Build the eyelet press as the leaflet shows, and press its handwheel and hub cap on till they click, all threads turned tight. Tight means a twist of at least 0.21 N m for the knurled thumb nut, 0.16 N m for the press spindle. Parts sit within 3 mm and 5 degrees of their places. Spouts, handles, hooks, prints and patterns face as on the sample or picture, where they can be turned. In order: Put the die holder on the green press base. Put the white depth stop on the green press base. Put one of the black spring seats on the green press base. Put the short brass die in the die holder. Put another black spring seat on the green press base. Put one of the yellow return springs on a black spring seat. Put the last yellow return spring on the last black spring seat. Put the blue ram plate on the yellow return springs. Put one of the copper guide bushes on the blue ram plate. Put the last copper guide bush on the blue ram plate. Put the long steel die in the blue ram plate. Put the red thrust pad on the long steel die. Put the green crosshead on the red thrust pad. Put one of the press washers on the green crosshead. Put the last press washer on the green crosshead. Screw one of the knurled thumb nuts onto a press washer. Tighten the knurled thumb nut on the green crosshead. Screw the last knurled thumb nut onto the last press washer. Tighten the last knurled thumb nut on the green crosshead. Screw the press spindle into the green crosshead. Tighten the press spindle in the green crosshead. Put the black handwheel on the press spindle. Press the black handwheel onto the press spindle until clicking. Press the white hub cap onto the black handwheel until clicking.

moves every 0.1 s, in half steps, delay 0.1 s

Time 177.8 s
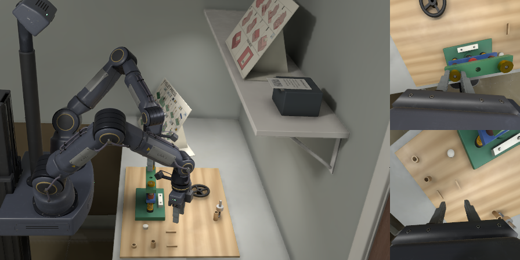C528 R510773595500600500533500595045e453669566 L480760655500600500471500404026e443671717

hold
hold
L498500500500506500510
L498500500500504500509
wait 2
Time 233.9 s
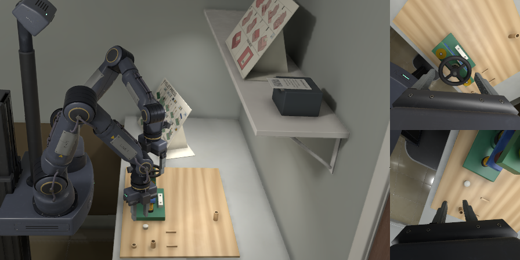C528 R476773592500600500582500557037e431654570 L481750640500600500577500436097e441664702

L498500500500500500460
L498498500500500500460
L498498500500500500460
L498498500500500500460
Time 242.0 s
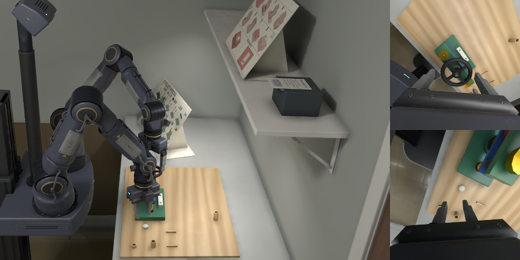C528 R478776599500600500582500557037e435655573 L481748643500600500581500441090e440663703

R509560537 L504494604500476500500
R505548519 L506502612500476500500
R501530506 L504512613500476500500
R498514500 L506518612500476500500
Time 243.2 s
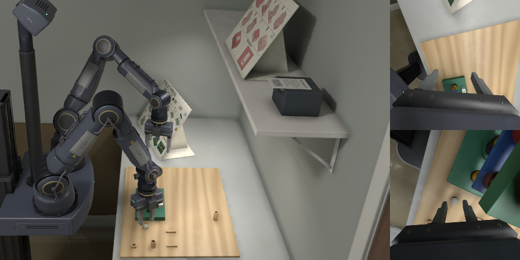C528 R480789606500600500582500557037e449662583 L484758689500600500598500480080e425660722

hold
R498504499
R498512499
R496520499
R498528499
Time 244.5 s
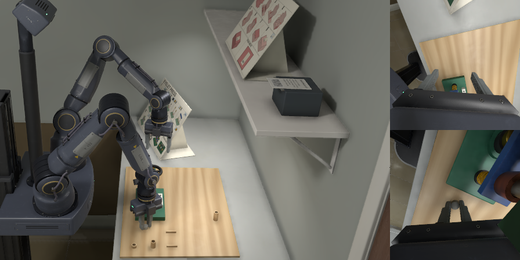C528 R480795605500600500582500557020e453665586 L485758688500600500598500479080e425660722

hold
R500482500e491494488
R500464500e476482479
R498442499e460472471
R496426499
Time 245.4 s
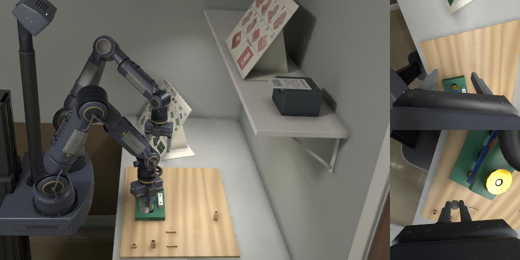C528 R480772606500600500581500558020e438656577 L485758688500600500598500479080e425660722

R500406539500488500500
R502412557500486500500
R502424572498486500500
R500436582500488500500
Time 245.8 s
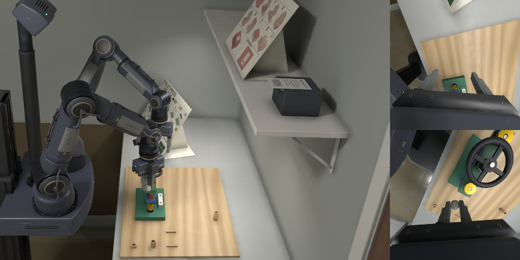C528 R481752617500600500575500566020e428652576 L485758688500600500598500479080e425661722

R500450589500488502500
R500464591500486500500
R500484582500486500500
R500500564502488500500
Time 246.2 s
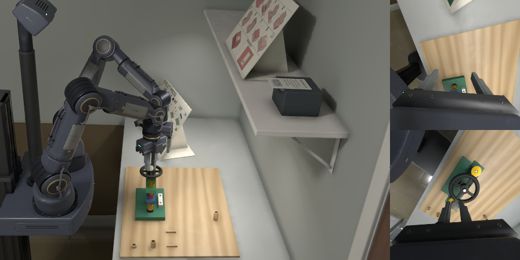C528 R481744633500600499569501572020e431652581 L485758689500600500598500479080e425661722

R498516542502490500500
R499522521502492500500
R499516504500494500500
hold
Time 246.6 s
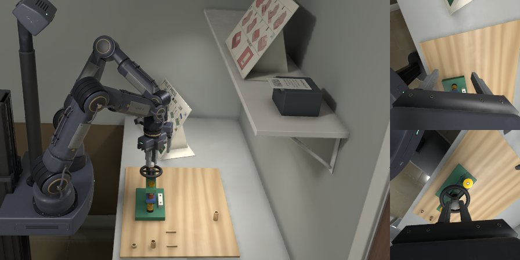C528 R481747641500600500564500576020e435653587 L485758689500600500598500479080e425661722

R498500499
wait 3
R499500496
hold
hold
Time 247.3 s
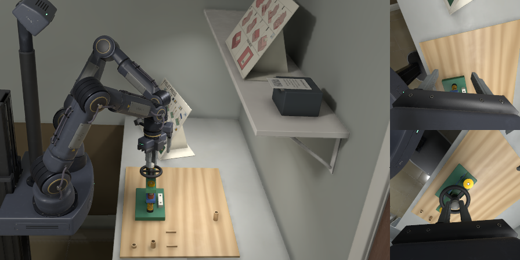C528 R481748640500600500564500577020e435654588 L485758689500600500598500479080e425660722

hold
R498504499
R498508499
R498512499
R498510499
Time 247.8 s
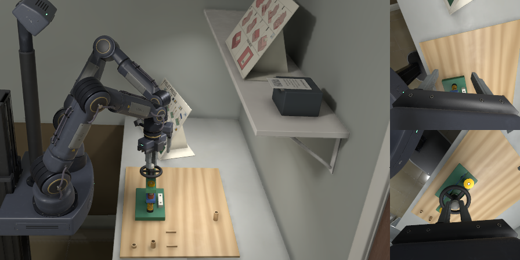C528 R481749640500600500564500577020e436654588 L485758689500600500598500479080e425661722

R498510499
R500508498
R500506498
R498502499
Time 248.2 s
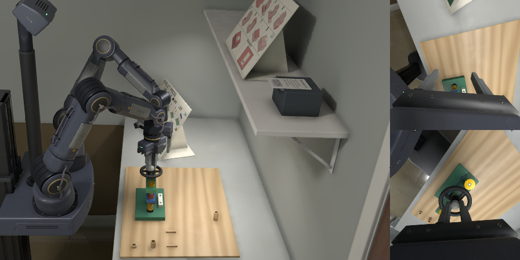C528 R481751640500600500564500577020e437654588 L485758689500600500598500479080e425660722

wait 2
R498504499
R498508499
R498512499
R498516499
R498520499
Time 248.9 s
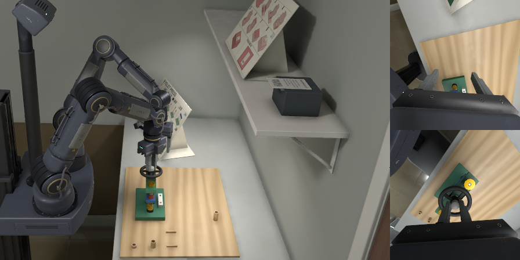C528 R481751640500600500564500577020e437654588 L484758688500600500598500479080e425660722

R498524499
R498528499
R498530499
R498532499
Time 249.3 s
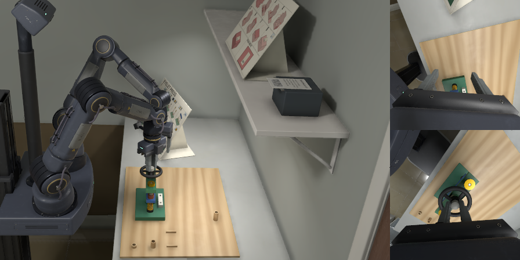C528 R481752640500600500564500577020e437654589 L484758688500600500598500479080e425661722

hold
hold
hold
R498520499
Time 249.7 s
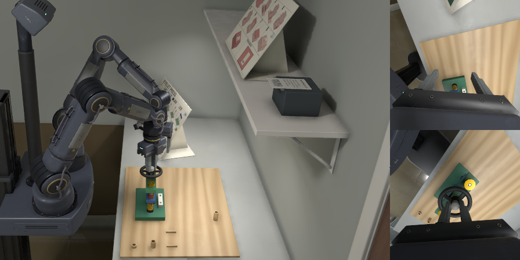C528 R481752640500600500564500577020e437654589 L484758688500600500598500479080e425661722

R498512499
R498504499
R498498499
R498496499
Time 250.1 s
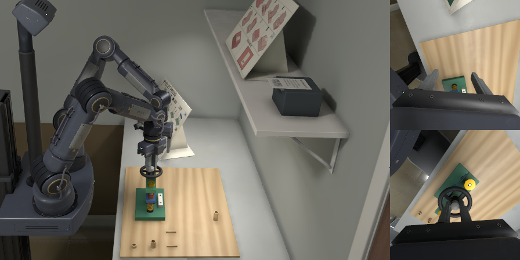C528 R481752640500600500564500577020e437654589 L485758689500600500598500479080e425661722

hold
hold
R498496499500500500510
R498496499500500500509
hold
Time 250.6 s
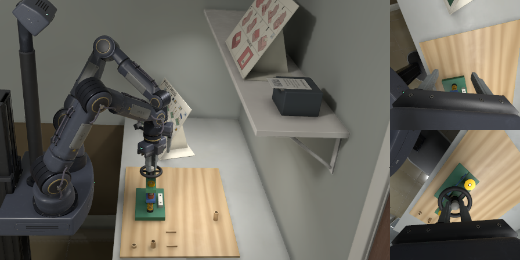C528 R481752640500600500564500577020e437654589 L485758689500600500598500479080e425661722

hold
R498496499
R498484499
R499470496
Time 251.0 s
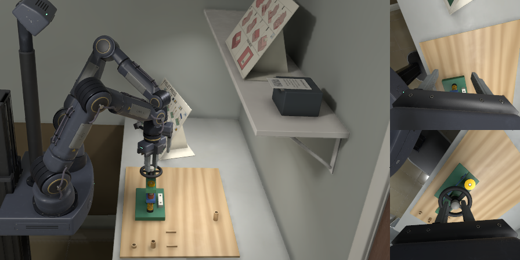C528 R481751640500600500564500577029e436654589 L485758689500600500598500479080e425660722

R502466483
R507468463500500500540
R516480432500500500540
R522494408500500500540
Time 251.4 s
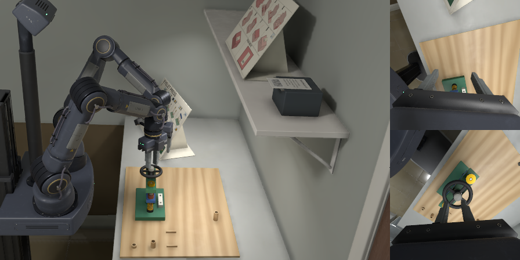C528 R482745635500600500564500577029e434653585 L485758689500600500598500479080e425660722

R526508392500500500540
R525516388500500500535
R526522392
R525528395
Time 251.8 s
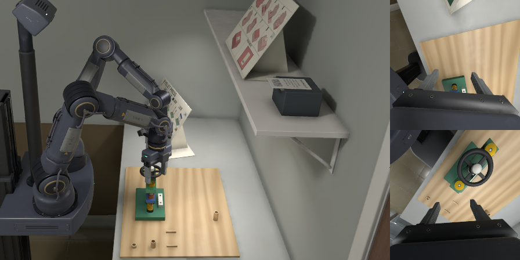C528 R488747614500600500564500577080e430652576 L485758688500600500598500479080e425661722

R523536403
R519540419
R511540448
R505534472
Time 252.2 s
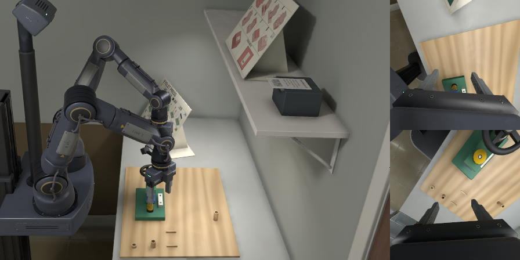C528 R492754596500600500564500577080e431654570 L485758688500600500598500479080e425660722

R500518492
R499506496
hold
hold
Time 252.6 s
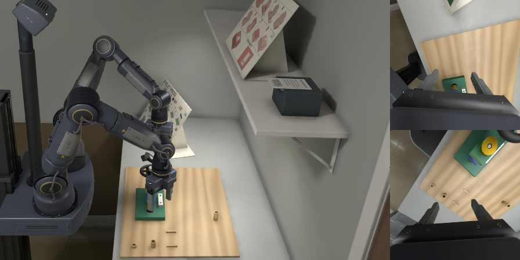C528 R493758593500600500564500577080e433655570 L485758688500600500598500479080e425660722

hold
hold
R499498502
hold
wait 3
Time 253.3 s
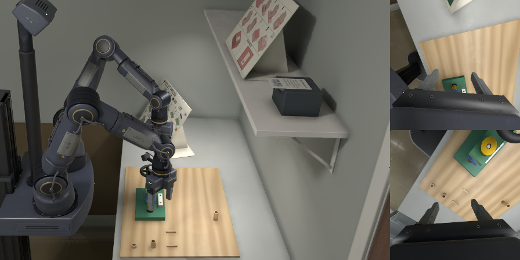C528 R493758594500600500564500577080e433655570 L485758688500600500598500479080e425660722

R498500500
hold
hold
hold
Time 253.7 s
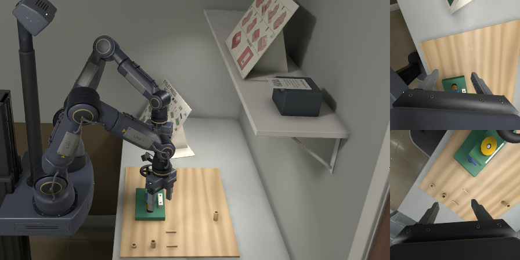C528 R493758594500600500564500577080e433655570 L485758688500600500598500479080e425660722

hold
hold
hold
hold
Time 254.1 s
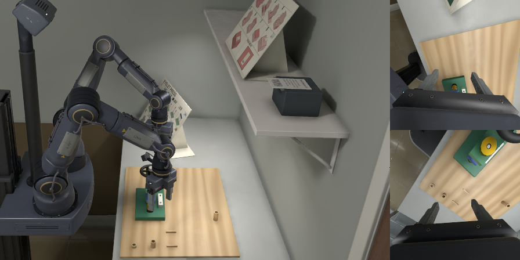C528 R493758594500600500564500577080e433655570 L485758688500600500598500479080e425660722

done
